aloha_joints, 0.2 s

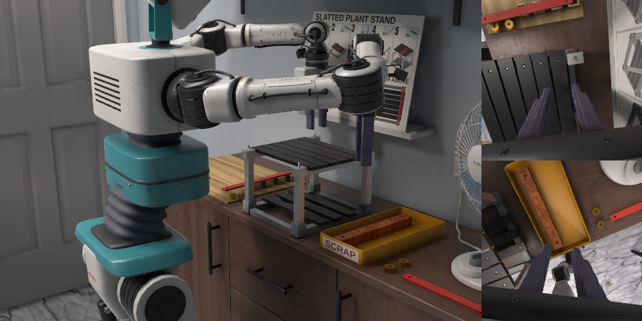R joints 100 53 -89 102 -82 98 -103, 456 -265 232, 0 0 -100, -46 -89 0, 36. L joints 103 10 -97 58 -76 92 -39, 570 66 240, 1 0 -100, 100 7 1, 35. Torso joints 387. Base. Camera -528 -1361 642, 49 83 -27, 86 -51 -2
[1.803, 0.169, -1.700, 1.004, -1.332, 1.613, -0.680, 0.27, 1.752, 0.929, -1.556, 1.782, -1.429, 1.706, -1.802, 0.28, 0.387, 0.000, 0.000, 0.000]

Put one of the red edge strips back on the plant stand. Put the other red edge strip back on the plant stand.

[1.825, 0.313, -1.736, 1.118, -1.315, 1.599, -0.717, 0.27, 1.775, 0.947, -1.583, 1.796, -1.418, 1.695, -1.546, 0.28, 0.386, 0.000, 0.000, 0.000]
